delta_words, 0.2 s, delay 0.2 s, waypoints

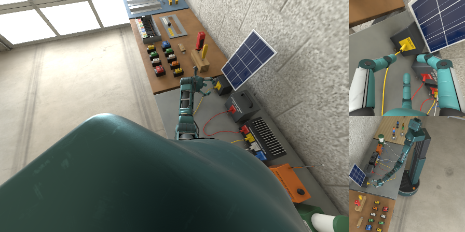R 222 669 533, 82 53 21, 48 -44 -76, 53, tips 0 -35 153, 30 17 153, -30 17 153. Base. Head 41 64. Camera 769, 0 90 44, 100 0 0

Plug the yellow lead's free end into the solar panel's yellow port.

R left 36 up 47 near 12 tipnear 2 tipleft 6 open 40t500480500i518510500m483510500 B500500499 E498500
